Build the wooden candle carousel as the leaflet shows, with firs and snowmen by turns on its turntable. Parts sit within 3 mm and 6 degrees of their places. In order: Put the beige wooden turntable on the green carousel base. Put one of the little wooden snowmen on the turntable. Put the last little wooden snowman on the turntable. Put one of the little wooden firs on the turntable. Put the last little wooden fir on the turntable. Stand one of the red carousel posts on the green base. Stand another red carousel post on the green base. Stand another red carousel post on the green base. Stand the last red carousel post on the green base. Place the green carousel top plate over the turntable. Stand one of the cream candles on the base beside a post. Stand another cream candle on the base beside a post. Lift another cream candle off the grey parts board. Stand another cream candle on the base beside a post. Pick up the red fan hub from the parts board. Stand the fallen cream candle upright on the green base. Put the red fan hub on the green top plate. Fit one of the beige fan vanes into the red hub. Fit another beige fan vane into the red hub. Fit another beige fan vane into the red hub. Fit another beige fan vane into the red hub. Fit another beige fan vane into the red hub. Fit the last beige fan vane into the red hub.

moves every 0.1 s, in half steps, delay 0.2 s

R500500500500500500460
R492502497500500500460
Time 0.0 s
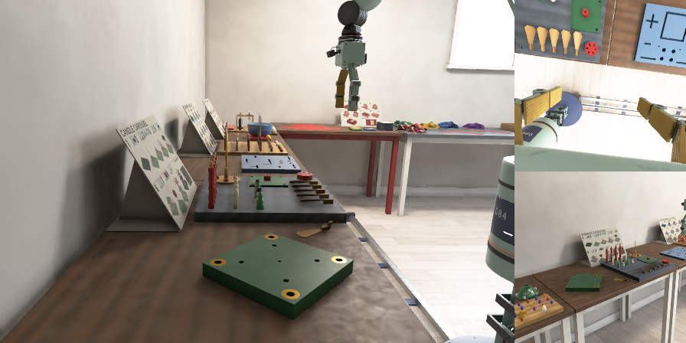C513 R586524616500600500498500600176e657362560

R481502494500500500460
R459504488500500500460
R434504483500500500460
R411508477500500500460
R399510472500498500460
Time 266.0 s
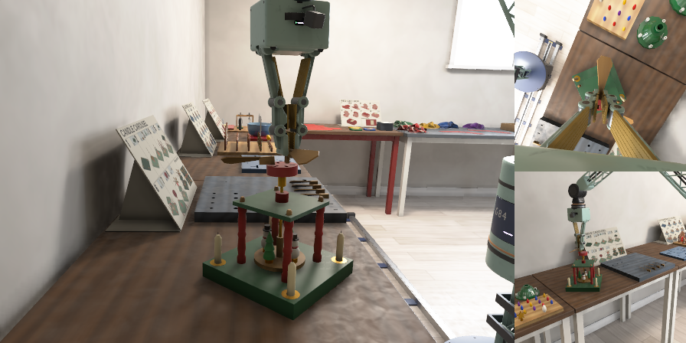C513 R514528424504600496406502466007e609392469

R500510500
R500510500
R502510500
R502508500
R500508500
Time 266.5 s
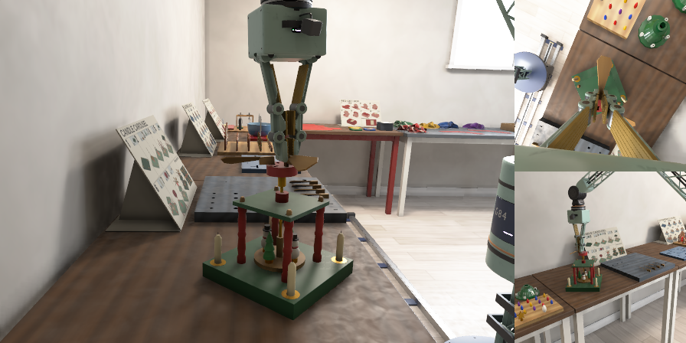C513 R514531424504600496406503466007e607394469

R500510500
R500508500
hold
hold
R500502500500500500510
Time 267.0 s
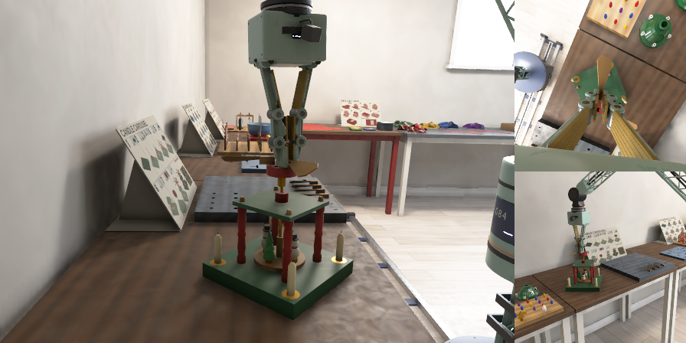C513 R515533424504600496406503466007e607394469

R500502500500500500507
hold
hold
hold
hold
R500494500
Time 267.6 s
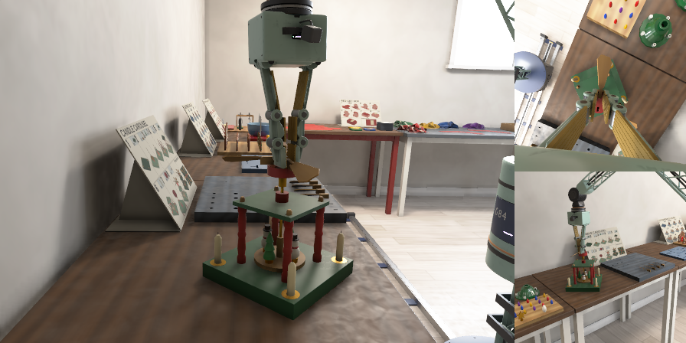C513 R515533424504600496406503466014e607394469

R500484500
R500470502
R503456506500502500500
R508460521500508500500
R516476541500512500500
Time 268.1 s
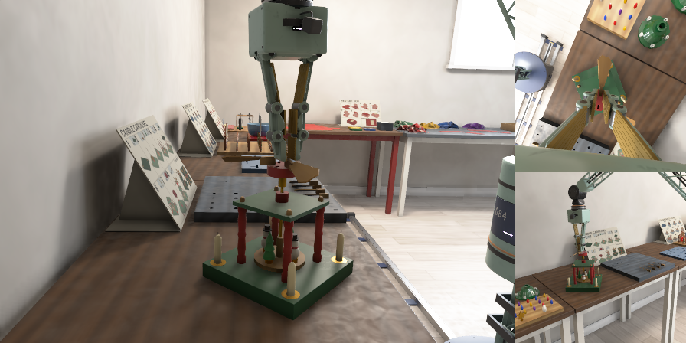C513 R515528424504600496406503467014e609392470

R523498564500518500500
R531510585502526500500
R537520601502536500500
R539526605502542500500
R539530607502546500500
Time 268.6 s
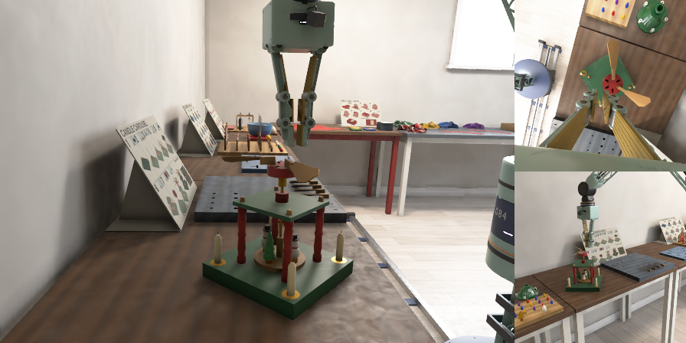C513 R522527443502600496401502487014e616383480

R539532607504548500500
R539534607504552500500
R541534604504554500500
R539536605506556499500
R539536605506556499500
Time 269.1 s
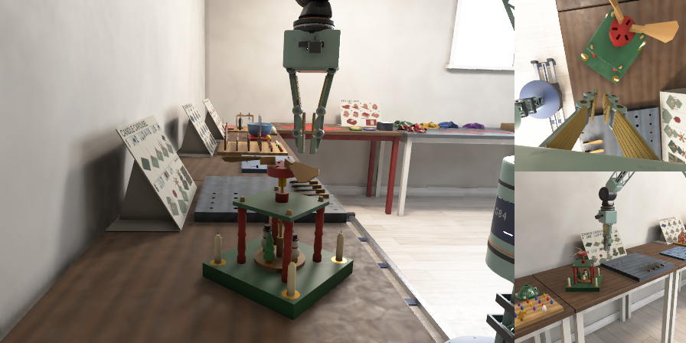C513 R531535468499600495404501529014e620377492

R539540605506556499500
R539540605506556499500
R539540605506556497500
R539540605506556497500
R539542605506554497500
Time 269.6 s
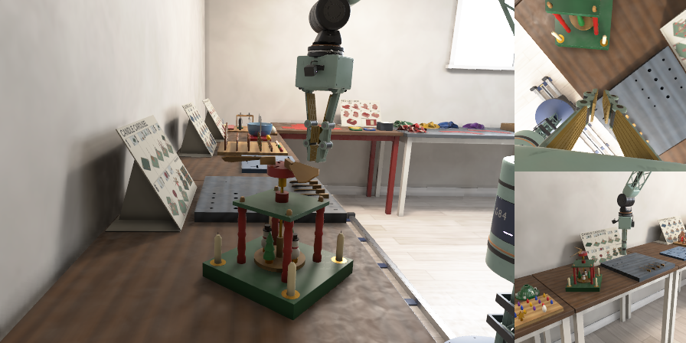C513 R543547499497600498436500576014e622373507

R537542601506550497500
R537544601506546497500
R537548601506542497500
R534548591506536497500
R528550580506530499500
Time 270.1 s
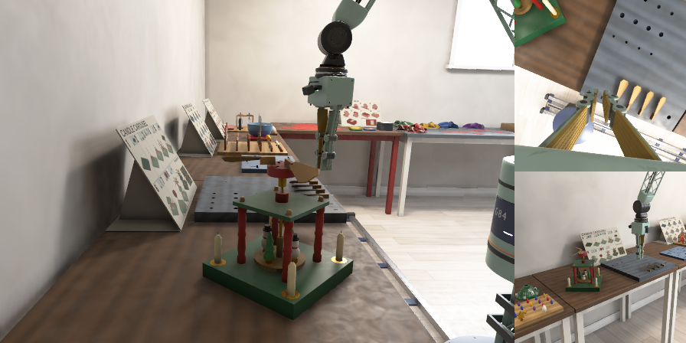C513 R553558526499600500476500597014e619376522

R522548558506520499500
R512544537506514499500
R506540519506508497500
R501528508
R500516502
